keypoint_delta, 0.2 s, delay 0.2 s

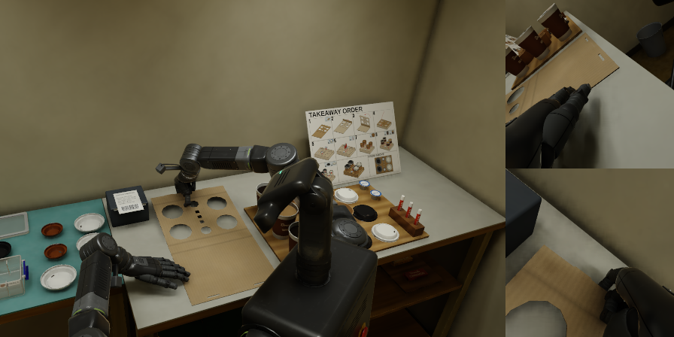R -179 920 1272, 9 98 -20, -40 22 89, 37, tips 15 11 112, 15 83 114, 6 44 74, -10 40 66, -21 39 59. L -211 955 879, 10 99 3, -90 10 -41, 30, tips 56 -104 75, 26 -143 96, 4 -153 102, -18 -145 97, -40 -123 85. Base. Camera 933, 4 51 86, 100 -7 0

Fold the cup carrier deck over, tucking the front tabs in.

R508502482483515542485494536t500500500i500499500m500500500r500500500l500500500 L505511502500496497473504484t500500500i500500500m500524520r500500500l500500500 B500500500
